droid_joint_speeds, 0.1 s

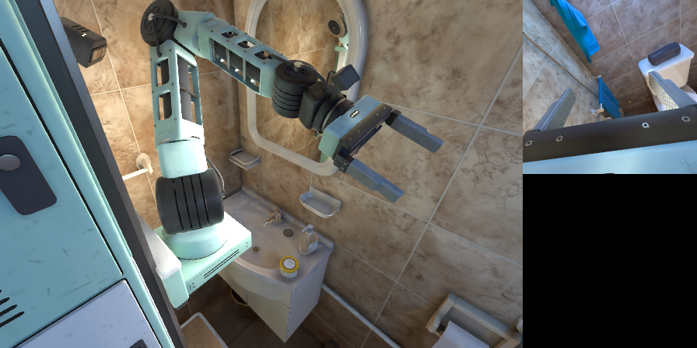R joints -64 47 -129 144 -42 0 -87, 404 -442 1461, 3 -96 -28, -97 4 -24, 110. Torso joints 894. Camera 46 -500 1651, 58 58 -57, 71 -71 0

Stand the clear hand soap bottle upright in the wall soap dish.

[-0.08, -0.16, 0.08, -0.02, -0.02, 0.04, -0.02, 0.00, -0.001]
